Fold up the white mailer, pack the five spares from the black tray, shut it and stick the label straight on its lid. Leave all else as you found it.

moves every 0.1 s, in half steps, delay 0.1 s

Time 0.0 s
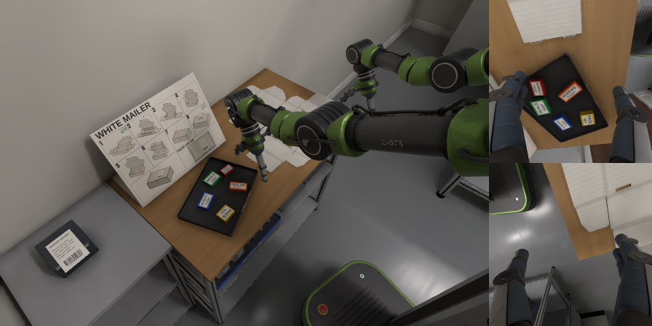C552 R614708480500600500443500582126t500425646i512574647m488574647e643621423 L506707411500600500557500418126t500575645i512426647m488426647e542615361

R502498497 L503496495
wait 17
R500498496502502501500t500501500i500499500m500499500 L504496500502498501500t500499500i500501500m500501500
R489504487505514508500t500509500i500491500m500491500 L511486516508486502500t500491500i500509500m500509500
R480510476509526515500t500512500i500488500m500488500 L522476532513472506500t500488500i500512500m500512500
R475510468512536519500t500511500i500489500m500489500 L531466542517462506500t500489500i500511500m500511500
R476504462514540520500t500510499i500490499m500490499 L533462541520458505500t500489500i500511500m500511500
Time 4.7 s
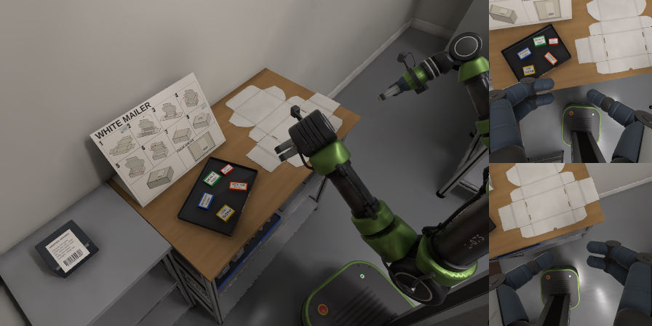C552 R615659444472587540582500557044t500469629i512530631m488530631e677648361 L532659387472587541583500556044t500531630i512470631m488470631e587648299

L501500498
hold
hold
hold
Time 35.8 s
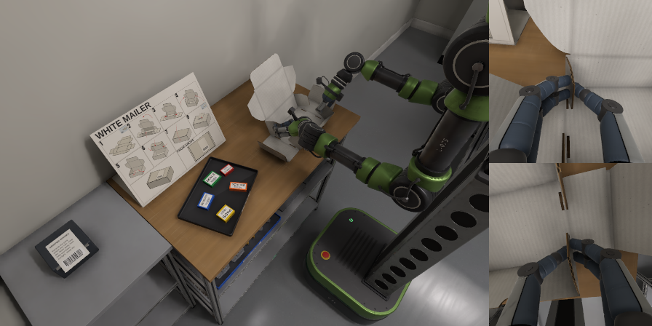C552 R583721494486598514568500573000t500493644i512506645m488508645e674666451 L535718464440559555568500574000t500508645i512493646m488494645e612665358

R490532505 L513544487
L506534494
hold
hold
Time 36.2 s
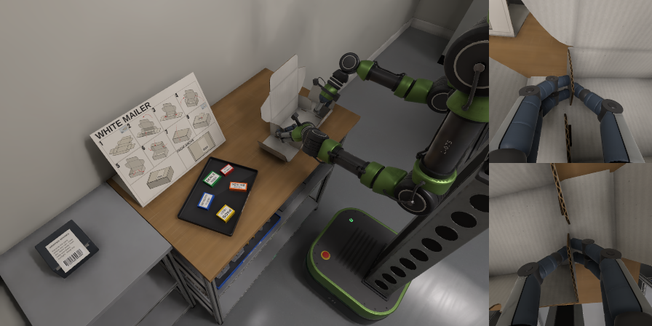C552 R581724496487598513568499573000t500494643i512507646m488508645e671665453 L537721461440558555568500574000t500507644i512493646m488494646e614665356

R500516496
Rt500520489i500481490m500480491
hold
hold
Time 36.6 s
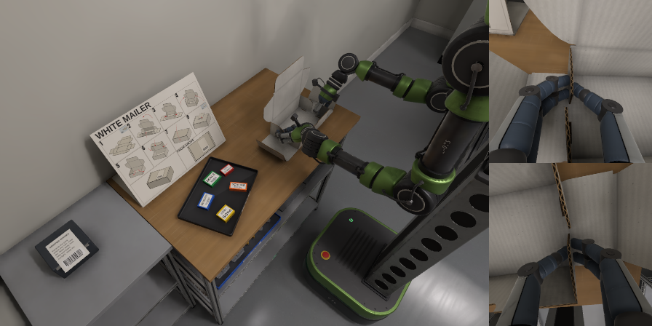C552 R581725496488598512568499573000t500494643i512507646m488508644e671665454 L537722461441559555568500574000t500507644i512493646m488493646e614665356

R499514497499496502500 L502514501502498504500
R497516498499492502500 L502514497508494510500
R496518500499490502500 L503514495513492513500
R496516500499490502500 L504514493512490515500
R496514500500492500500
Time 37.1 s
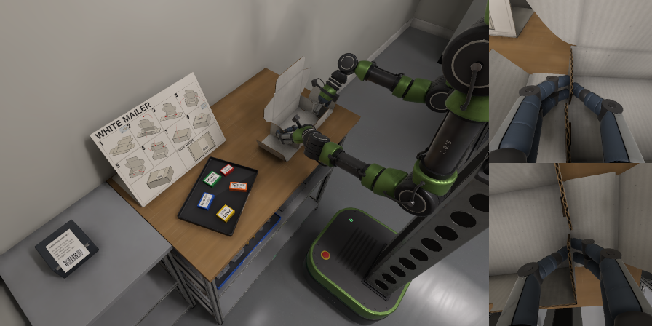C552 R581725496487598512566500575000t500494643i512507646m488508644e670665454 L537722461436553556566500575000t500507644i512493646m488493646e614665355

R497514501
Ri500480489m500481492 L505512496
L504510498502498504500
hold
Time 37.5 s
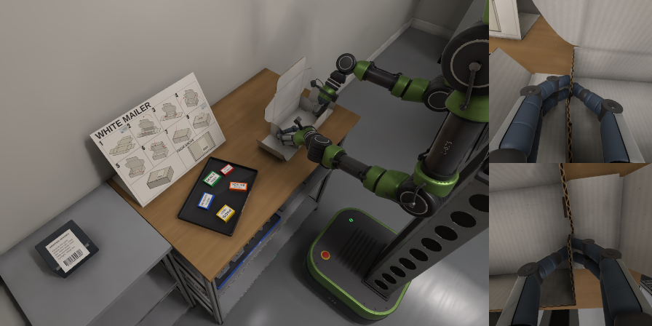C552 R581726496488599511564499577000t500494643i512507646m488507644e669665455 L537723460433550555564500577000t500507644i512493647m488493646e615664354

hold
hold
R499504497t500517491i500481490m500484493
R499500497t500512494i500486493m500488495
Rt500504498i500495498m500496499
